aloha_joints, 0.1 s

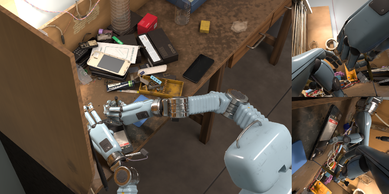R joints 93 45 -35 108 33 -69 -44, 769 8 860, 89 -38 -23, 34 92 -22, 2, tips 18 78 127, 24 98 127, 5 95 126, -11 109 123, -28 111 106. L joints 63 50 -22 109 0 -35 80, 790 79 822, 59 -55 -59, -73 -6 -68, 108, tips 15 -31 126, 25 -155 128, 6 -155 127, -9 -63 72, -21 -61 62. Torso joints 70. Camera 79 683 2145, 39 -47 -79, -77 -64 0
[1.094, 0.869, -0.378, 1.904, -0.002, -0.608, 1.401, 1.00, 0.015, -0.031, 0.126, 0.025, -0.155, 0.128, 0.006, -0.155, 0.127, -0.009, -0.063, 0.072, -0.021, -0.061, 0.062, 1.616, 0.784, -0.611, 1.885, 0.577, -1.199, -0.771, 0.02, 0.018, 0.078, 0.127, 0.024, 0.098, 0.127, 0.005, 0.095, 0.126, -0.011, 0.109, 0.123, -0.028, 0.111, 0.106, 0.070]

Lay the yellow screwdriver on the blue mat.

[1.091, 0.862, -0.379, 1.898, -0.012, -0.603, 1.400, 1.00, 0.014, -0.029, 0.126, 0.025, -0.155, 0.128, 0.006, -0.155, 0.127, -0.010, -0.063, 0.071, -0.020, -0.061, 0.062, 1.640, 0.743, -0.635, 1.877, 0.497, -1.282, -0.702, 0.00, 0.019, 0.085, 0.125, 0.024, 0.095, 0.126, 0.005, 0.092, 0.125, -0.011, 0.108, 0.122, -0.027, 0.111, 0.106, 0.069]
